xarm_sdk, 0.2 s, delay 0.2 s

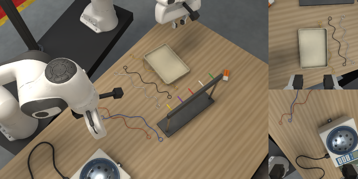R 482 -244 355, 9 9 -99, 79 -61 2, 80. L 531 267 288, 25 -27 -93, -46 -88 13, 28. Camera 782 -448 1162, -26 37 -89, 86 51 -4
right.set_servo_cartesian([482.2, -244.3, 354.9, 178.7, -7.2, 52.3])
right.set_gripper_position(850)
left.set_servo_cartesian([530.5, 267.2, 288.0, 171.9, -20.4, -25.0])
left.set_gripper_position(296)

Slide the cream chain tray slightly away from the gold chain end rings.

right.set_servo_cartesian([482.0, -244.0, 355.0, 178.7, -7.2, 52.3])
left.set_servo_cartesian([497.4, 229.0, 198.4, 175.3, -32.2, -24.4])
